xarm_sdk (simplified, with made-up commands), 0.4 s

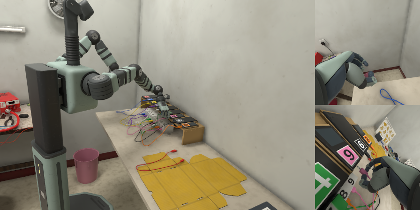R 539 -247 107, -3 -8 -100, -40 -91 9, 2, tips 17 28 91, 19 47 92, 6 38 53, -8 36 47. L 525 257 204, 50 0 -87, 0 -100 0, 11, tips 15 -23 90, 15 -56 92, 5 -37 62, -9 -34 55. Base. Camera -462 -1015 647, 72 61 -33, 66 -75 8
right.set_servo_cartesian([538.6, -246.9, 107.1, 175.1, -0.2, -23.4])
right.set_gripper_position(25)
right.move_thumb(16.9, 27.7, 90.8)
right.move_index(18.7, 47.4, 91.8)
right.move_middle(5.7, 37.8, 53.0)
right.move_ring(-8.2, 35.8, 47.4)
left.set_servo_cartesian([525.4, 257.1, 204.2, 179.8, -29.7, 0.0])
left.set_gripper_position(118)
left.move_thumb(14.7, -22.8, 90.4)
left.move_index(14.5, -56.3, 91.8)
left.move_middle(5.3, -37.0, 62.1)
left.move_ring(-8.6, -33.9, 55.3)
base.move(0.0, 0.0, 0.0)

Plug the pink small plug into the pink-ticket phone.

right.set_servo_cartesian([539.9, -246.9, 107.9, 175.1, -0.2, -23.4])
right.set_gripper_position(0)
right.move_thumb(19.0, 38.7, 85.8)
right.move_index(17.4, 38.0, 85.6)
right.move_middle(5.7, 37.4, 53.1)
right.move_ring(-8.2, 35.0, 48.0)
left.set_servo_cartesian([525.6, 257.4, 204.0, 179.8, -29.8, 0.0])
left.set_gripper_position(120)
left.move_thumb(14.8, -22.6, 90.4)
left.move_middle(5.3, -36.9, 62.6)
left.move_ring(-8.7, -33.9, 55.3)
